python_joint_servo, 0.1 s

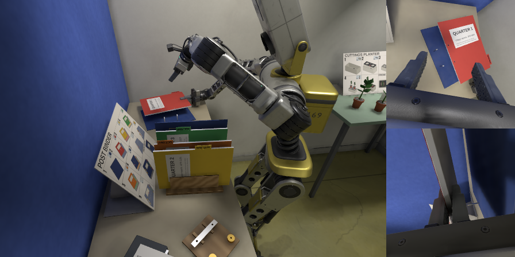R joints 58 58 -116 49 62 64 -59, 547 -432 872, 86 51 -1, -1 -1 -100, 7. L joints 124 -7 -107 77 91 -57 -87, 508 -163 1158, 60 -28 -75, -6 -95 31, 69. Torso joints 439. Base. Camera 220 776 1540, 17 -79 -59, -98 -19 -2
right.servo_j([1.009, 1.008, -2.026, 0.860, 1.080, 1.125, -1.026])
right.gripper.move(0.007)
left.servo_j([2.168, -0.116, -1.863, 1.351, 1.588, -0.992, -1.523])
left.gripper.move(0.069)
torso.move(0.439)
base.move(0.000, 0.000, 0.000)

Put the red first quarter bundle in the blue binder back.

right.servo_j([1.036, 1.046, -2.064, 1.003, 1.132, 1.113, -1.131])
right.gripper.move(0.000)
left.servo_j([2.169, -0.115, -1.862, 1.352, 1.589, -0.993, -1.522])
